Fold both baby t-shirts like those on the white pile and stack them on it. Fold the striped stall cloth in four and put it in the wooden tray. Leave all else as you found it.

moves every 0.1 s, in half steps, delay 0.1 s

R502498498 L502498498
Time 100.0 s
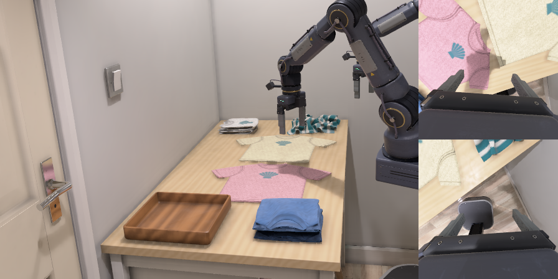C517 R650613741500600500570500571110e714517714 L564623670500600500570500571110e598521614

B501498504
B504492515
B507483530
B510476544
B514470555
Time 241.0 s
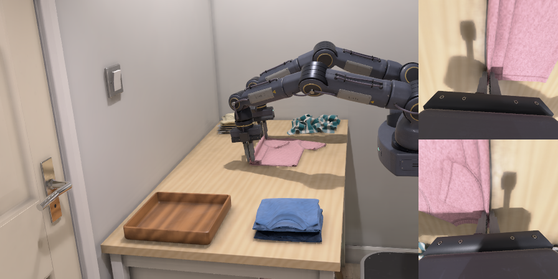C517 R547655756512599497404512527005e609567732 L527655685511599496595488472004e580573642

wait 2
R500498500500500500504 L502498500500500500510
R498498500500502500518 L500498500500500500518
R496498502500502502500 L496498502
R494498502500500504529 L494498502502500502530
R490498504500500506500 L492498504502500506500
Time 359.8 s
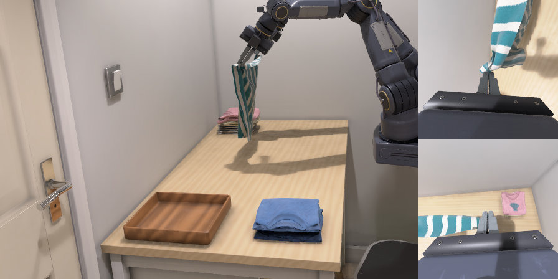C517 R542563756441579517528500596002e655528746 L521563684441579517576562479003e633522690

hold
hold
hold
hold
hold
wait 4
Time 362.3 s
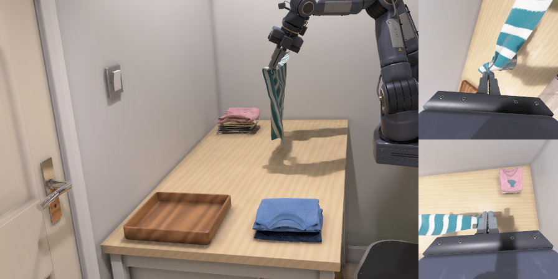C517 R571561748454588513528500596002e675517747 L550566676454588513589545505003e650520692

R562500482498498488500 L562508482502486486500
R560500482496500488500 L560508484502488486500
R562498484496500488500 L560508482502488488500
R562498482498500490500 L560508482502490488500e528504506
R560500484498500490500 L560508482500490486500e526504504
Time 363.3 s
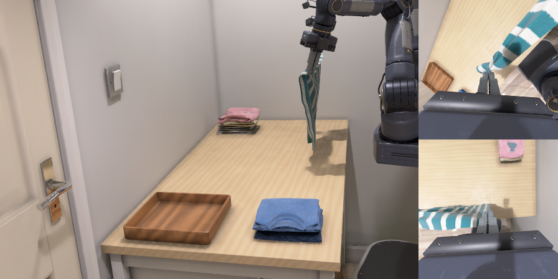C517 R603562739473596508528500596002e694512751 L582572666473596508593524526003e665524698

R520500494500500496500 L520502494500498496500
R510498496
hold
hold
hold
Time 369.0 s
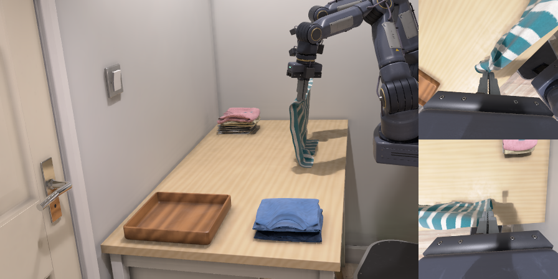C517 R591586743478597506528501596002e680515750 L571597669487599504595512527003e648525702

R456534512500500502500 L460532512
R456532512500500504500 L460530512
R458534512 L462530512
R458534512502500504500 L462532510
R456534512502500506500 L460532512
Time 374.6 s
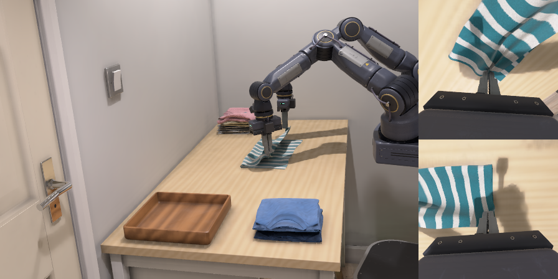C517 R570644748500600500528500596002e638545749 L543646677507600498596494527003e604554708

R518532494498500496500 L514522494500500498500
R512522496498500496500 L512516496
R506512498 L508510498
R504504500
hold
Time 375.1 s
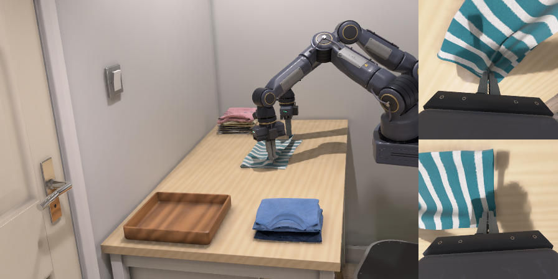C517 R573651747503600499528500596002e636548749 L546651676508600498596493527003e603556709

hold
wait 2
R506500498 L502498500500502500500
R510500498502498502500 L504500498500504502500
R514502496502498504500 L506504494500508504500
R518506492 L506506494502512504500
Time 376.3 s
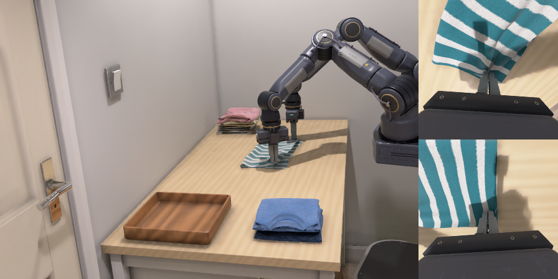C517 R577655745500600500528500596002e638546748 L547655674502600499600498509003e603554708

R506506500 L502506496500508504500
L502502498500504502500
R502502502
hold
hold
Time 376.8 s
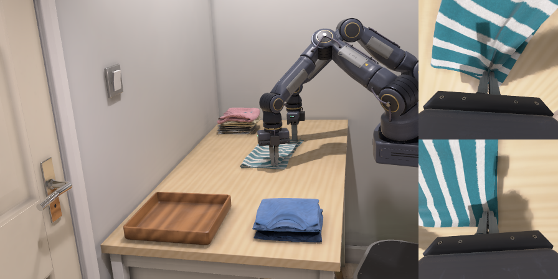C517 R578656745500600500528500596002e637546748 L547656673500600500600500503003e603553707

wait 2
R504498500
R504498500500498500510 L502498498500502500510
R504498500500498500507 L502498498500502502506
R506500500500500500510 L502500498500502502510
R508500500 L504502498
R506498498500500502505 L504502498500504500511
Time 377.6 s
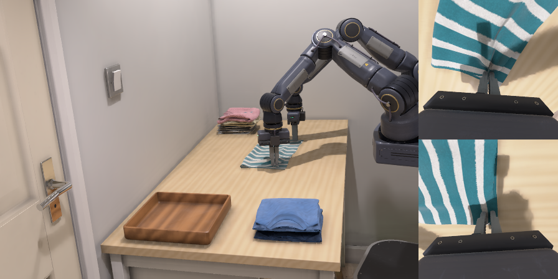C517 R579657745500600500527500596012e638546748 L547656673500600500600500502008e603553706

L506498498500504500500
R504500500500500500513 L508498498500504500507
R504500500 L508498496500504500500
L508498496500504500505
L508498496
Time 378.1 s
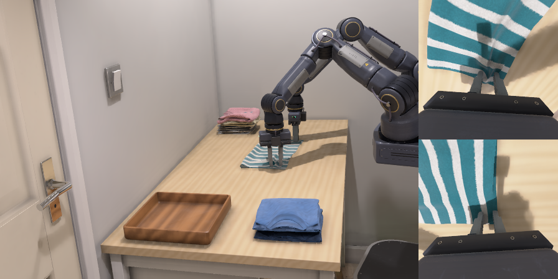C517 R579657745500600500527500596021e638545748 L548657672500600500600500499024e603552706

R504498500500500500504 L506498496500502500504
L506498496
L508500496500502500500
L506498496
L506498498500500500503
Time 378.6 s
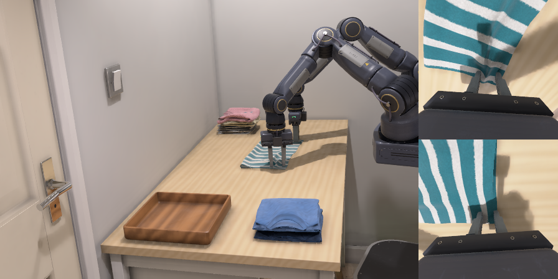C517 R580657745500600500527500596025e638545748 L550657671500600500600500497033e603551705

R502498502 L506498498
hold
hold
hold
R502492500 L502492500500502502500
R502482498500500502500 L502482500500504502500
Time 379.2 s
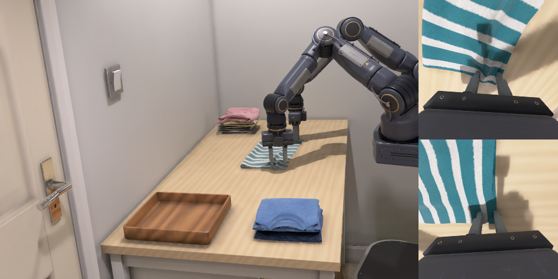C517 R580657745500600500527500596025e638545748 L550657671500600500600500497036e603551705

R504470498 L502470500500506500500
R502464498502502504503 L500462502500508500500
R502466496502502506500 L496464504500512500500
R502472492502500506504 L496472508500518500500
R500476488502500506500 L492476512500524500500
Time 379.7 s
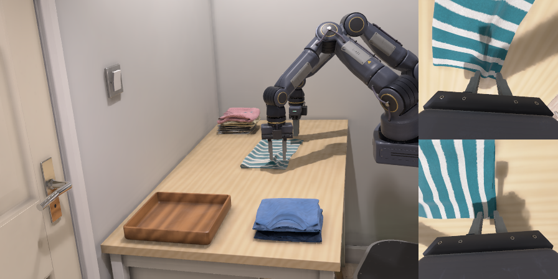C517 R580649744497600501528500596025e642540747 L550649671500600500599500490036e606547704

R500478486502500506503 L490478518500526500500
R498480484502500506500 L488480522500528500500
R498482482502500508503 L486482524500530500503
R498484480502500508500 L484484526500532500500
R498484478502500508500 L484484528500536502500
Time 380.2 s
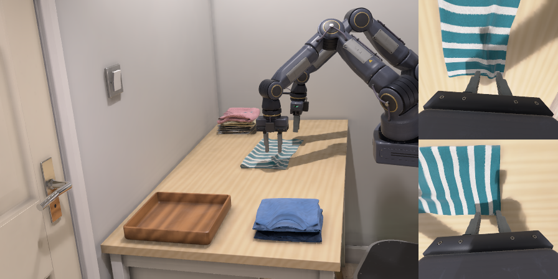C517 R579644740491600503528500596035e645536744 L546644676500600500594500465036e608544703

R496488478502500508500 L484486530500536502500
R496488478502500508505 L484488532500536500500
R496492478502500506500 L486492530500534500500
R498494476502500506500 L488494530500534500500
R498496478502500508500 L490496530500534500500
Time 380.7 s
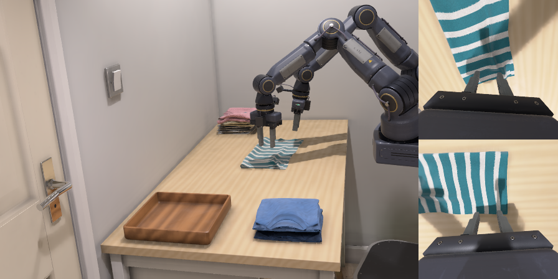C517 R577641734484599505528500596040e648534739 L542641684500600500576500436039e608544703

R496496478502500508500 L490496528500534502500
R494498480502500506500 L492498526500532502500
R494500478502498508500 L494498528500530500500
R494500478502500508500 L494500528500530500500
R492500476502500508503 L496500528500532500503
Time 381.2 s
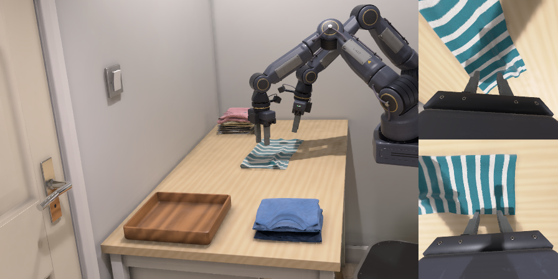C517 R576641728478597507528500596040e649533733 L539640692500600500553500415039e607544703

R492500478502500508500 L496500530500532500500
R492500478502500508500 L498500530502530500500e494500494
R490502478502500508500 L498502530502530500500
R488504474502500508500 L498502530500532502500
R488504476502500506500 L498504532500530502500
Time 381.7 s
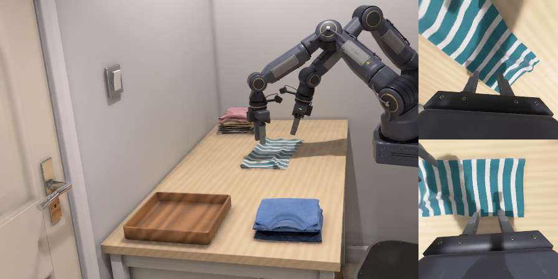C517 R573641722470595509528500596043e649534727 L537641700500600501526500403042e606545703

R488504476502500506500 L500504534500530500500
R486506476 L500506532500532500500e490506496
R486508476500500504500 L502508532500530500500e488500486
R486510474 L500508534500530500500e484500484
R486514476 L502512532500530500500e484504486
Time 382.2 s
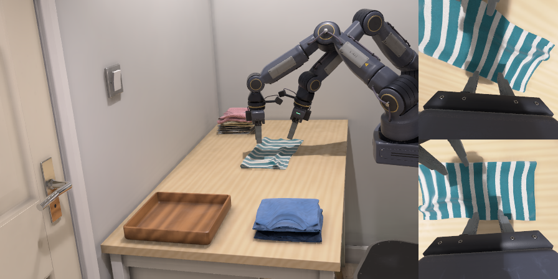C517 R568643715466594510528500596043e647538720 L537643709500600500496500400042e605546702

R484524476 L504524530500528500500e482510488
R486532480 L504534524500522500500e480514492
R490526486 L502530520502516502500
R496516494 L502518510502508502500
R500506498 L504508504500504500500
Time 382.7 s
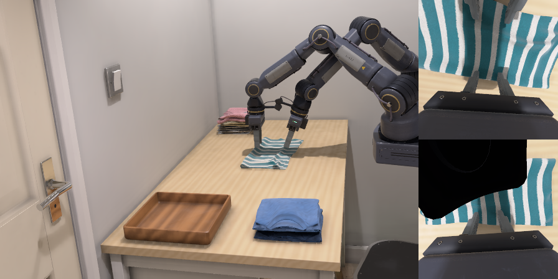C517 R564650709466594510528500596043e643544716 L536650716500600500473500404042e601548700

L504500502
hold
hold
R502504500 L502502500
R502508502 L502508502
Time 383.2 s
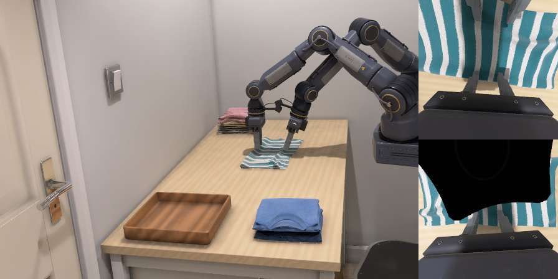C517 R564651709466593510528500596043e643545715 L537652717500600500472500404042e600549700

R502514502 L504514502500498500500
R502516502502500502500 L504516502
R502514502 L504514502
R502510502 L504510502
hold
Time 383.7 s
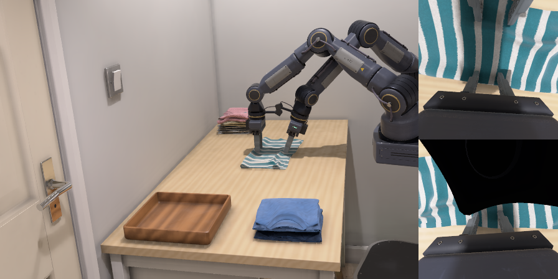C517 R564655709465593511528500596043e641547714 L537655717500600500472500404042e599551701

R502500500 L504500500
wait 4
L502498502
hold
hold
hold
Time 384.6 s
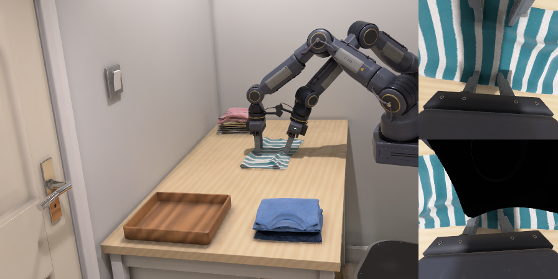C517 R563656709465593511528500596043e641548714 L537656717500600500472500404042e599551701

R504500500
R504504500 L502502500
R502506500 L502504500
R502504502 L502504500
R502504502 L502504502
R502506502500500500497 L502504502
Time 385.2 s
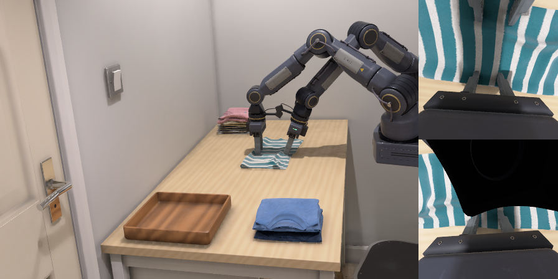C517 R564656709465593510528500596043e641548714 L537657717500600500472500404042e599552702

R502506502500500500490 L502504500
R502504502500500500490
R502504500500500498490 L502504500500500500492
hold
R502506500500500500497 L502504498500500500490
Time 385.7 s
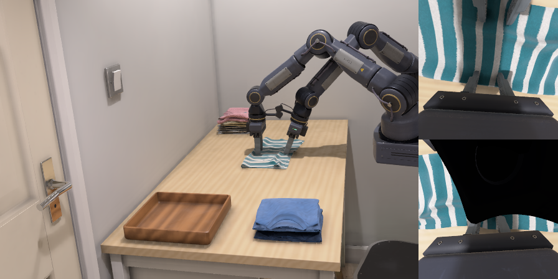C517 R564656709465593510528500596033e641548714 L537658717500600500472500404042e599552702

R502506498 L502504496500500500493
R502504498500500500490 L502504496500500500490
R502504498500500500490 L502504496500500500495
R502504498500500500490 L502504498500500500496
R502504498500500498497 L502504496
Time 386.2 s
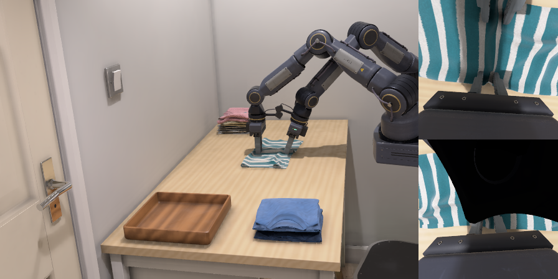C517 R563656708465593510528500596023e641549714 L537658717500600500472500404023e599552702

R502504498500500498490 L502502496500500500490
R502504498500500500500 L502502496500500500490
R502506498500500500495 L502504496500500500490
L502504494
R504504500500500500497 L502504496500500500493
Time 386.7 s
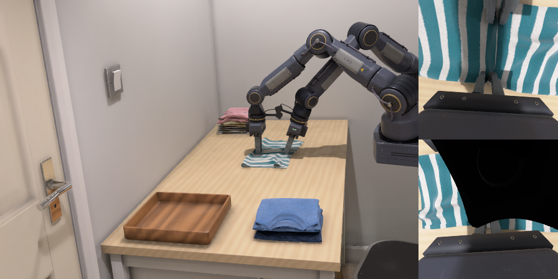C517 R563656708465593510528500596009e641549713 L537658716500600501472500404014e599552701

R504504498
R502506498 L502502498
L502504496
R504506498
R504504498
hold
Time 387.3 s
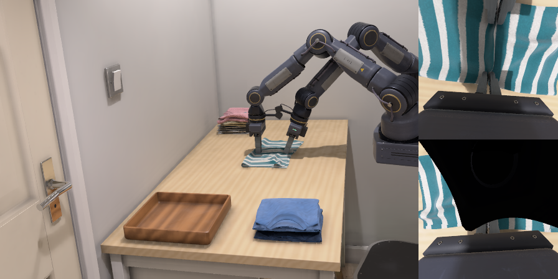C517 R563656707465593510528500596004e641549713 L537658715500600501473501404005e598552701

R504506498
L502502498
hold
R504506498500500498500
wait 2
R504498498 L502496498
R504490498 L502490498
R504480500500498500500 L502480498498498500500
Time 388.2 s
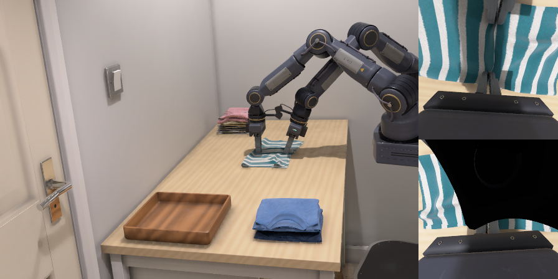C517 R563656707465593510528500596004e641549713 L537657715500600501473501404005e598552701

R504470502e504484518 L502470498498496500495
R502466502500496500500 L502464500
R502464504 L502462500500498500500
R502460502500496500500e508480522 L502462500500496500500
R504462502e506480528 L502462498500496500500
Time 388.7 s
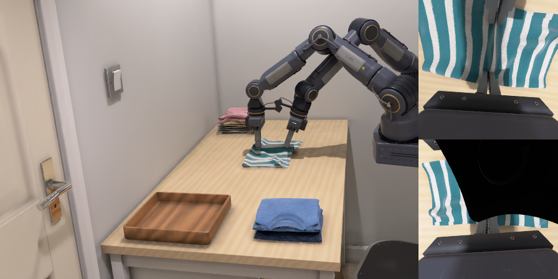C517 R563649707465593509525500597004e643545716 L536650715500600500475500403004e601548700

R504466502500498500500e504484526 L500464498
R502470502500498500500e504486520 L502470500500498500500
R502478502 L502478500
R502486502 L502486500500498500500
hold
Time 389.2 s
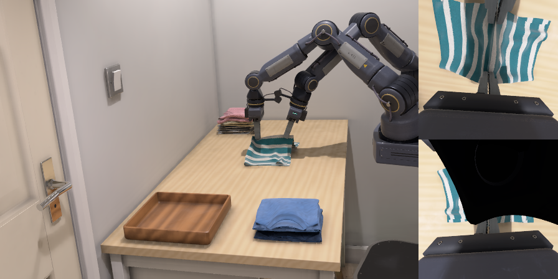C517 R563640708465593509523500597004e645540722 L536642714500600500477500403002e603544698

hold
hold
R504492500500498500500 L502492500
R504482502500496500500 L502482500500498502500
R504468506498492500500 L502468498500492502500
R504456506498488500500 L502456496500490500500
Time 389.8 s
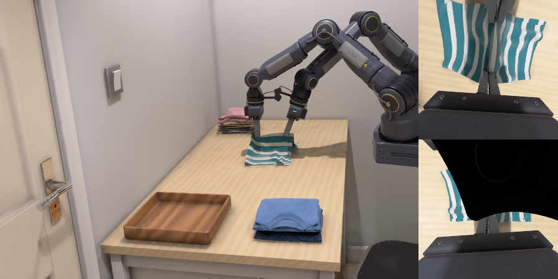C517 R563638708465593508522499598004e645539723 L536639714500600500478500402002e604543698

R504446508500486500500 L502446496502486500500
R504442508500484500500 L502442494502484500500e518488504
R502442510500482502500 L500442492500482502500
R502444510500480502500 L500444492500480502500
R502450508500478502500 L502448490500480502500e514490500
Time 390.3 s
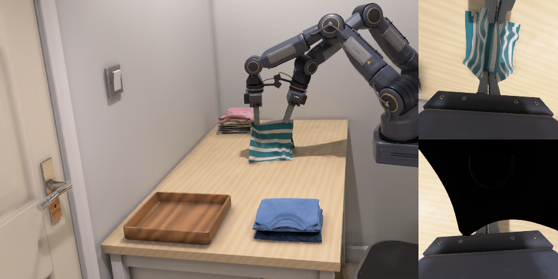C517 R563624710464593503508500600004e650532731 L536626713499600501492501400002e609538698

R500454506500478502500 L502452488500478502500e516492502
R500456508502476504500 L502452484502476504500e518492506
R500458508502474504500 L502454482502474504500e520492510
R500460506502472504500 L502456480502472504500e520494514
R498464506502472506500 L502460480502472506500e520498516
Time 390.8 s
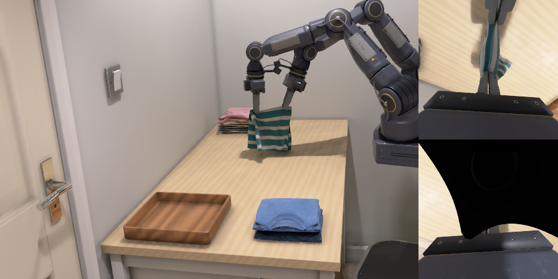C517 R563612712461592495485499599004e654528740 L536612709496600502514502401002e614535698

R498468504502472506500 L504464478502472506500e520500516
R498474504504474506500 L504468480502474506500e516498508
R494474504504474506500 L504470480504474506500
R494476500504474506500 L504474478504474504500
R494478500504474506500 L504474480504474504500
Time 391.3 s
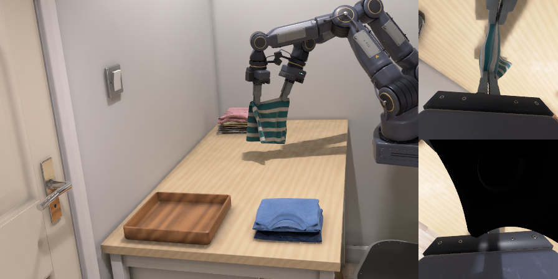C517 R562604713459590488460494592004e656528748 L536603703490599503539507408002e620533700

R494480500504474504500 L506476480504474506500
R492480502504474504500 L506478478504472506500
R492484500504474506500 L506482478504474506500
R492486500506474506500 L506486478506474506500
R492488500506474506500 L508488480506474504500
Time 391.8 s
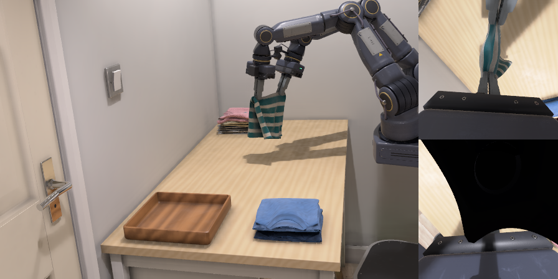C517 R559599713458589481439489578004e655529753 L537597697484599504560513421002e624530699

R492490498506474506500 L508492478506474504500
R490492498506476506500 L508494478506474506500
R490492496508474506500 L508494478506474506500
R490492492508474506500 L508496480506474506500
R490494492506478506500 L508498480506476504500
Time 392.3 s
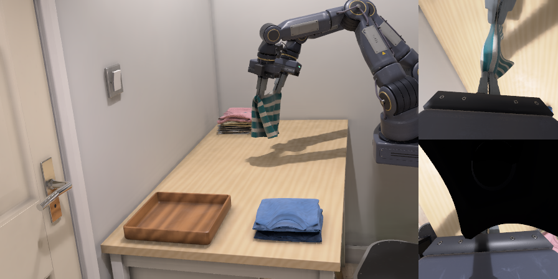C517 R556596713459588476422480560004e652532756 L538595691478597506577520439002e628528699

R490496494506480504500 L506498482506480504500
R494498496504486504500 L506498488504488504500
R498498498502492502500 L504498492502492502500
R500498498
hold
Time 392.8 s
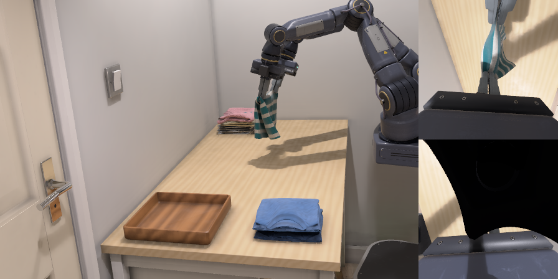C517 R553596711460588474415475546004e649535756 L539595687474596506585526453002e631527699

hold
hold
hold
hold
hold
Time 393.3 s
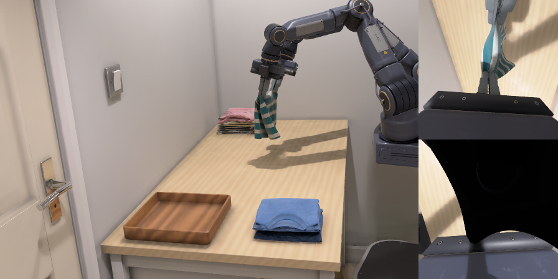C517 R553596711460588474415475546004e649535756 L539595687474596506585525454002e631527699

hold
hold
hold
hold
B500503501
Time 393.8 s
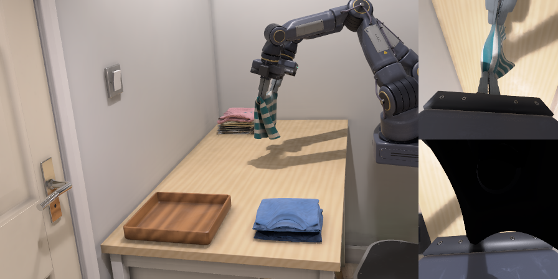C517 R553596711460588474415475546004e649535756 L539595687474596506585525454002e631527699

B500509502
B500517504
B500524506
B500531508
B500538510
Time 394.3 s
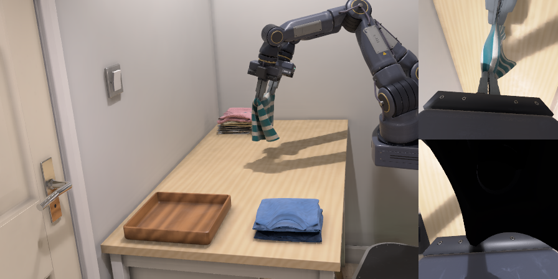C517 R549596702461588473414475545004e644535750 L535595678474596506586525455002e627527693

B500544512
B499551513
B499556514
B499561516
B499563517
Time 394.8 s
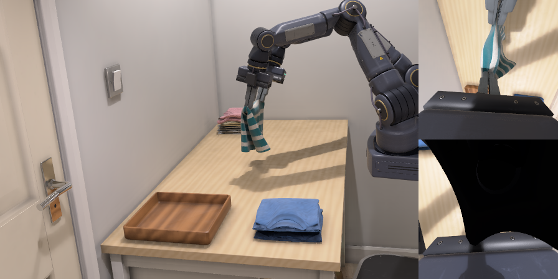C517 R535596671462588471412475540004e629535725 L523595647474596504588525459002e615527667

B499566517
B500569518
B500570518
B499571518
B499570518
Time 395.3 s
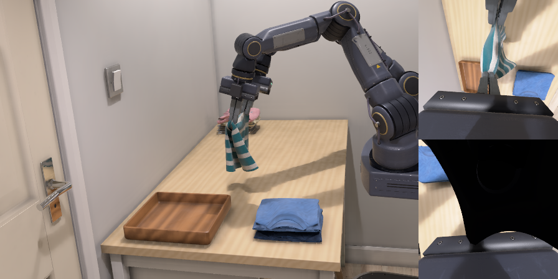C517 R518596628464588469409475534004e609535689 L508595603474596503590525465002e598527630

B499570518
B499567518
B499565517
R504498502 B499562516
B499558515
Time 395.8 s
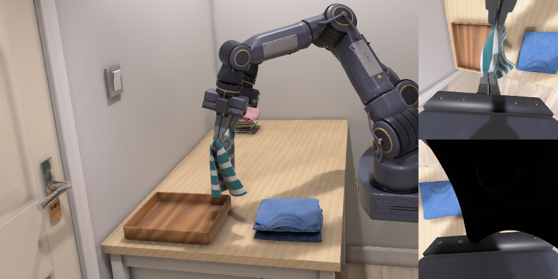C517 R505596583466588467407475528004e591535650 L496595558474596501592525471002e584527591

B499553514
B500547512
L504496504500500502500 B500541510
B500535509
B500528508
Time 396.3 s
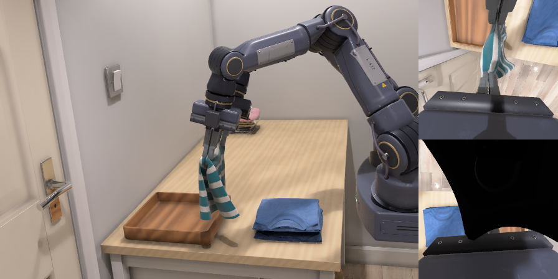C517 R497596552468588465406475524004e580535621 L489595525473596500593526476002e576527561

B500520505
B500513503
L504498504
hold
hold
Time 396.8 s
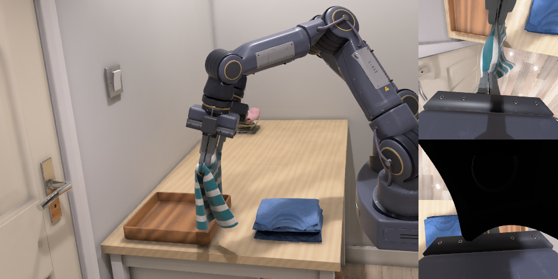C517 R495596542468588465406475522004e576535610 L488595516473596500594526477002e574527551

hold
hold
hold
R502498502
hold
